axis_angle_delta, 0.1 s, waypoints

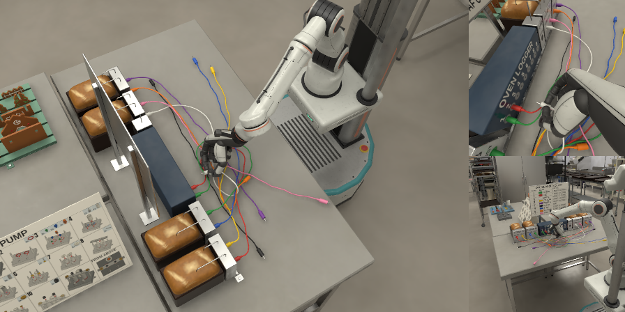R 716 201 50, 52 37 -77, 1 -90 -44, 0, tips 24 52 155, 26 78 157, 9 64 89, -14 61 80, -31 59 73. Base. Camera 1111 930 1583, -29 -42 -86, -86 51 4

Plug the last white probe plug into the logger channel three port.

position: 0.4 0.0 -0.1; rotation: -0.88 -0.43 -0.19 0.3; gripper: 0.1; thumb: 0.1 1.1 -0.5; index: 0.2 -1.0 -0.6; middle: 0.0 -0.1 0.0; ring: -0.1 0.1 -0.1; little: 0.0 0.0 -0.1
base: 0.0 -0.1 0.0
